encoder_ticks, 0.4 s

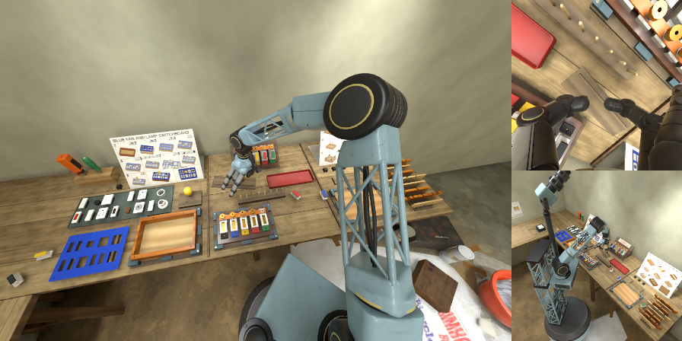R joints -35 48 36 96 -33 49 -87, 405 606 105, -4 -2 -100, -99 15 4, 22, tips 0 -24 158, 30 124 157, 0 22 160, -30 125 157. Torso joints 539. Base. Head 35 52. Camera 1 254 863, 50 35 -79, 58 -82 0
1651,2592,2452,3145,1676,2604,1055,22,0,-24,158,30,124,157,0,22,160,-30,125,157,539,0,0,2048,2449,2640

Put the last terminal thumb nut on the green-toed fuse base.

1578,2646,2385,3028,1709,2610,1238,22,0,-24,158,30,124,157,0,22,160,-30,125,157,539,0,0,2048,2448,2640
